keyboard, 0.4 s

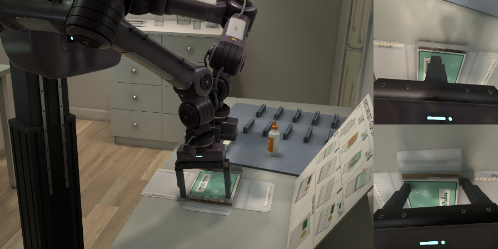R 55 580 1059, 13 99 -3, -97 13 21, 103. L 82 548 1171, 0 100 0, 98 0 -22, 0. Base. Camera 600, 1 36 93, 100 -2 0

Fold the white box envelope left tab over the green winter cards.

R> a4 r21 s12 e1 x24 L> a1 r1 s2 k1 l3 z40
